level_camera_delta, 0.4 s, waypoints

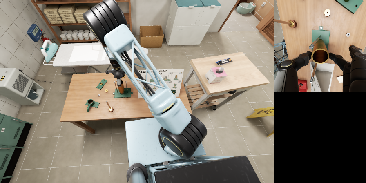R -158 901 608, 1 99 -11, -5 11 99, 49, tips 0 -37 175, 30 99 175, 0 35 178, -30 99 175. Base. Camera 1881, 0 87 49, 100 0 0

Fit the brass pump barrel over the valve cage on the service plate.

R501507494505500500486t500528490i500500500m500456482r500500500 B500500500
